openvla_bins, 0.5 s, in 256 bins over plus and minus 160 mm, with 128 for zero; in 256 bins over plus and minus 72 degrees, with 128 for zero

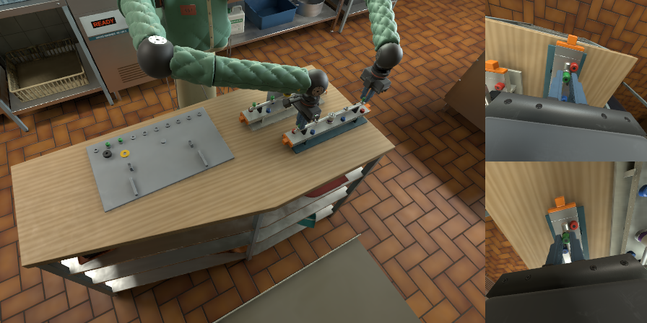R 229 -147 1085, -5 55 84, -47 -75 46, 14. L 528 -275 1185, -5 55 84, 48 75 -46, 14. Base. Camera 938, 5 -55 -84

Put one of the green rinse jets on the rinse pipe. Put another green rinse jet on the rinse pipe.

128 130 131 128 128 128 1 128 130 131 128 128 128 0 128 128 128
